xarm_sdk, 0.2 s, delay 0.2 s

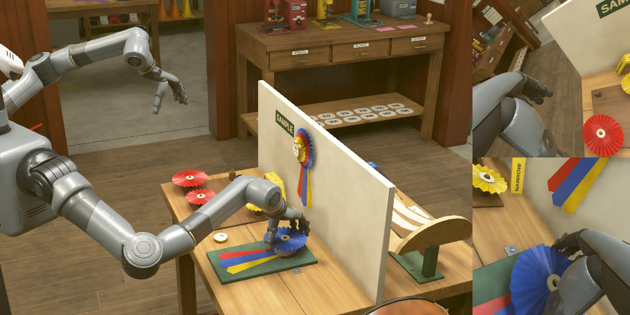R 555 -565 45, 0 0 -100, 100 -1 0, 96, tips 17 -20 118, 30 111 120, 6 113 122, -18 107 121. L 604 -55 315, 0 0 -100, -100 0 0, 96, tips 17 13 122, 29 -106 123, 6 -107 125, -18 -107 121. Base. Camera -591 -1432 990, 67 61 -43, 67 -74 -2
right.set_servo_cartesian([555.2, -564.9, 45.1, 179.9, 0.1, 89.3])
right.set_gripper_position(850)
right.move_thumb(17.4, -20.4, 117.7)
right.move_index(29.6, 111.0, 120.2)
right.move_middle(5.6, 112.7, 121.5)
right.move_ring(-18.0, 107.5, 120.7)
left.set_servo_cartesian([603.7, -54.7, 314.9, -180.0, 0.0, -90.0])
left.set_gripper_position(850)
left.move_thumb(16.9, 12.6, 122.0)
left.move_index(29.1, -106.0, 123.5)
left.move_middle(5.6, -106.9, 124.6)
left.move_ring(-18.0, -107.0, 121.0)
base.move(0.0, 0.0, 0.0)

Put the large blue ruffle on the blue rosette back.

right.set_servo_cartesian([554.2, -565.0, 34.9, 179.9, 0.1, 89.3])
right.move_thumb(16.7, -16.3, 119.0)
right.move_index(29.7, 106.1, 122.1)
right.move_middle(5.6, 108.5, 122.6)
right.move_ring(-18.1, 104.3, 121.6)
left.set_servo_cartesian([603.9, -54.6, 314.9, -179.9, 0.0, -90.0])
